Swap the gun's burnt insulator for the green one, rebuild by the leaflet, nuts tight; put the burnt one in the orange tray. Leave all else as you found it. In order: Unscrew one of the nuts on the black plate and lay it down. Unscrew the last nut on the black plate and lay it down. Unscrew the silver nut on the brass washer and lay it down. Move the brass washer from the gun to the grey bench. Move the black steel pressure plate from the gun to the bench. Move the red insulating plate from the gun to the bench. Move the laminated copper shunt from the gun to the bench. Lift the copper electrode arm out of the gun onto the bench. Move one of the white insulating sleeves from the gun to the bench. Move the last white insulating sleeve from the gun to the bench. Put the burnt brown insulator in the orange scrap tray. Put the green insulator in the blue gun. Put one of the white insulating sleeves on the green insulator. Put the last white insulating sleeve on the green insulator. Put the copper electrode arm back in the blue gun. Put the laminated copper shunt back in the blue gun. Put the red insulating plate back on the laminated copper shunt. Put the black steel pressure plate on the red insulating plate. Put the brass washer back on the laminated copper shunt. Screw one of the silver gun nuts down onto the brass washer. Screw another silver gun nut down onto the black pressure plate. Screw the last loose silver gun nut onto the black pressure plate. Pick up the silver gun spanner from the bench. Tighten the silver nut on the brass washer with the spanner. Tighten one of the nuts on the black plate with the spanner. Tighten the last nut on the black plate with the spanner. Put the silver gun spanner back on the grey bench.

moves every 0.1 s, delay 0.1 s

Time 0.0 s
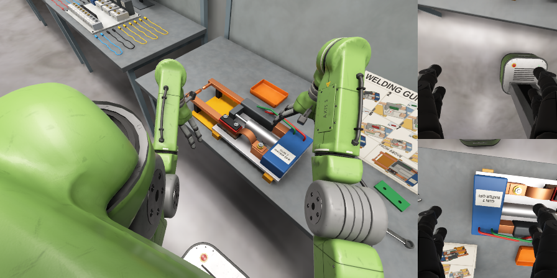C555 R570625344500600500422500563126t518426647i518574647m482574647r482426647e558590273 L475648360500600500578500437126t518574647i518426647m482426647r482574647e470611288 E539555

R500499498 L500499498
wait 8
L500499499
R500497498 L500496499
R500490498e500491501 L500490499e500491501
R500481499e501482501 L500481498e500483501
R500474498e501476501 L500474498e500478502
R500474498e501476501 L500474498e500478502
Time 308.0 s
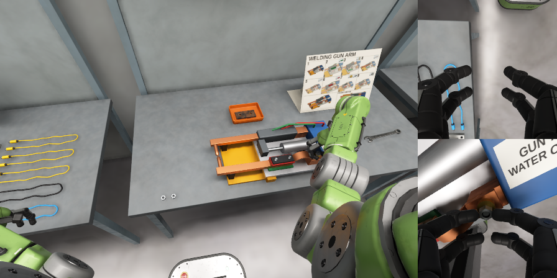C555 R615681355495598484595500470015t518482630i518513631m482512630r482488630e578612300 L359665279500600500516500401045t519531646i518469646m482469647r482531646e425624247 E491554

R499500499500503500500t500506497i500494495m500494496r500505496
R497499501500522500500t500504498m500495497
R494499503500545500500t500506499i500492497m500495499r500505499
R494499505500558500500i500491497
R495500506500561500500t500506498
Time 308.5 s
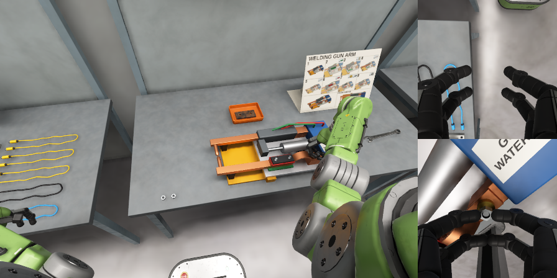C555 R613681356487598488568500427012t518485630i518513630m482506628r482493628e579615299 L359665279500600500516500401045t519531646i518469646m482469647r482531646e425624247 E491554

R496500506500562500500i500490496m500497499r500503499
R498501507500562500500
R500501508500562500500t500505498i500491496m500498499r500502499
R502501507500561500500t500504498i500492496m500499499r500501499
R504501507500561500500m500499500r500501500
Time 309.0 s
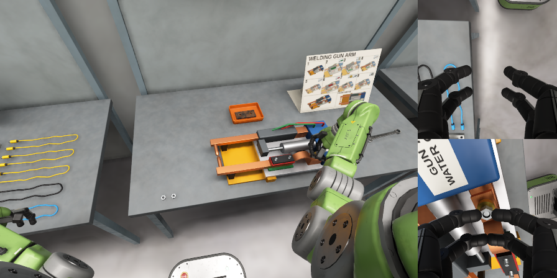C555 R612681361484599506466500406012t518486631i518513631m482506628r482493628e578623294 L359665279500600500516500401045t519531646i518469646m482469647r482531646e425624248 E491554

R506501506500561500500t500503498i500493496m500499500r500500501
R507501505501561500500m500500501
R508501503501562500500i500493497
R509501501500562500500t500502499m500500499r500500499
R510501500500562500500i500494497m500500499
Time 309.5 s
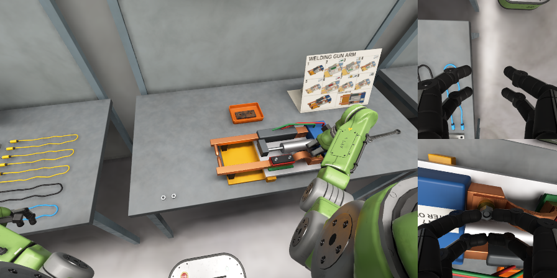C555 R616681364498599517401500487012t518486630i518513631m482507629r482492629e574629290 L359665279500600500516500401045t519531646i518469646m482469647r482531646e426624247 E491554

R510501498500562500500
R509501496500562500500t500503499i500493497m500499500r500501500
R508501494500561500500t500504499i500491496m500498499r500502499
R507501492500561499500t500504498i500490495
R506501491500561499500i500491496m500498499r500502499
